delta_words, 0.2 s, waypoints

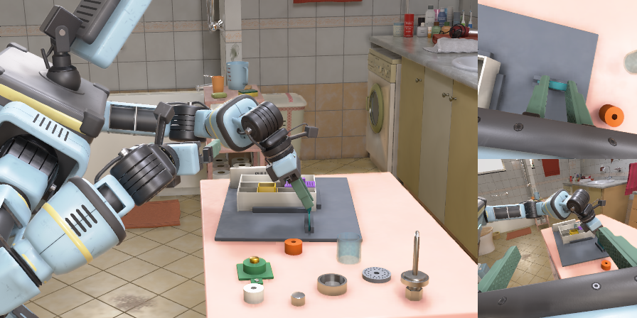R -106 320 1178, 22 7 97, 97 -9 -21, 110. L 143 529 1474, 48 88 -3, -7 1 -100, 24. Base. Camera 603, -1 28 96, 100 2 0

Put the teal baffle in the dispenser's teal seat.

L up 22 away 2 close 10 B500500500
